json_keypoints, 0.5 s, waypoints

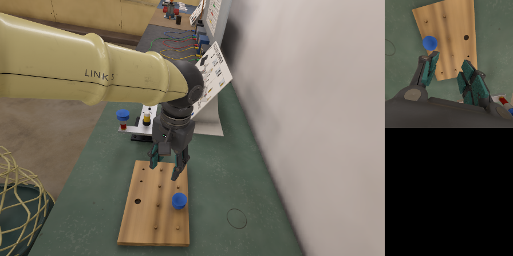R 815 -243 982, -1 0 -100, -82 57 1, 52. Camera 762 -584 1390, 21 75 -62, 98 -13 17
{"arm": {"points": [816.5, -243.1, 1102.4, 845.0, -263.4, 982.1, 785.4, -222.5, 982.8]}}

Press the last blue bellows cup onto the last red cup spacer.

{"arm": {"points": [854.5, -298.0, 1053.2, 882.7, -319.2, 932.9, 824.2, -276.7, 933.4]}}
